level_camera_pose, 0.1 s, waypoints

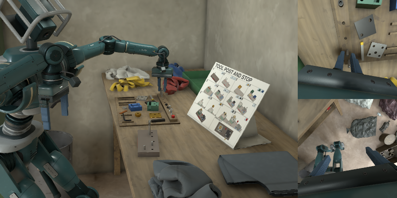R -290 460 1147, 0 100 0, -25 0 -97, 110. L 76 649 2063, 0 100 0, -98 0 21, 19. Base. Camera 1519, 0 32 95, 100 0 0
R428615537500600500475500403110 L519662766500600500402500521019 B500500500

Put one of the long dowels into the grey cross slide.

L519664766500600500402500521019
